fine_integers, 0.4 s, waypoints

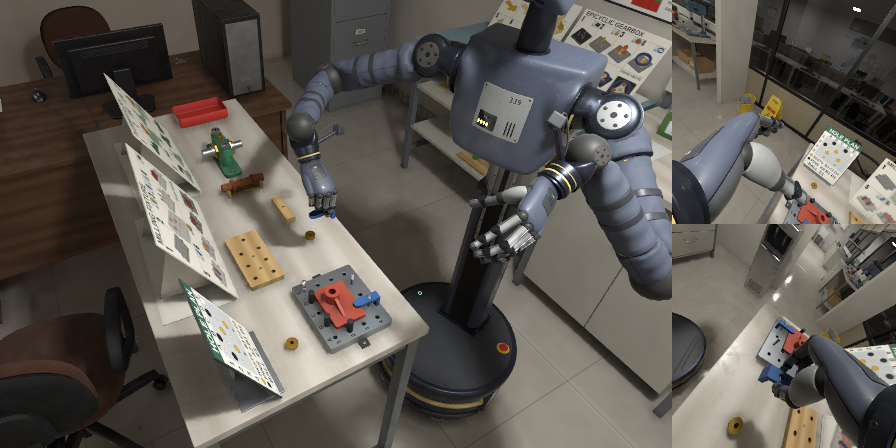R 445 -262 166, -1 0 -100, 31 95 0, 8, tips 15 31 124, 15 62 126, 7 45 63, -10 42 56, -22 42 51. L 517 165 436, 46 -69 -56, -84 -55 -1, 96, tips 15 12 123, 21 -106 124, 4 -106 125, -13 -107 122, -28 -104 102. Camera 1145 386 995, -56 -48 -68, -68 74 3
44520,-26160,16584,-4976,-30952,-49,772,1548,3075,12440,1526,6189,12555,689,4506,6260,-1042,4215,5601,-2203,4150,5081,51732,16456,43640,21488,-11725,11474,9600,1502,1196,12310,2112,-10564,12424,398,-10617,12530,-1256,-10691,12154,-2815,-10436,10223

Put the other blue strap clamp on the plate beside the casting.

48846,-13414,12291,-4991,-30977,-99,0,1717,5182,11734,1936,4125,11749,685,4515,6263,-1064,4236,5588,-2133,4068,5121,51708,16497,43648,21479,-11722,11479,9600,1501,1195,12310,2112,-10562,12425,398,-10616,12531,-1257,-10691,12154,-2815,-10435,10223
